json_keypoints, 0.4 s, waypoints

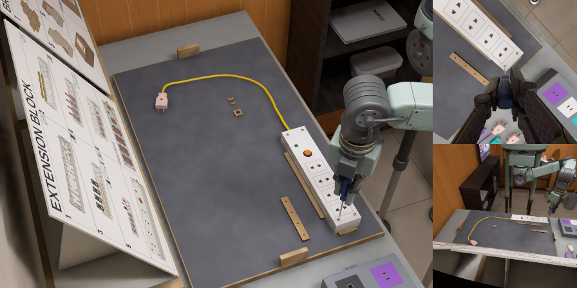R 555 252 159, -1 -2 -100, -72 69 -1, 14. Base. Camera 972 861 1124, -17 -63 -76, -96 28 -2
{"arm": {"points": [556.8, 255.1, 279.1, 567.4, 240.5, 159.3, 543.0, 263.9, 159.0]}, "base": [0.0, 0.0, 0.000]}

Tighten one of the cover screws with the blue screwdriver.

{"arm": {"points": [553.2, 255.3, 279.5, 567.4, 255.1, 159.7, 542.8, 249.4, 159.5]}, "base": [0.1, 0.0, 0.000]}
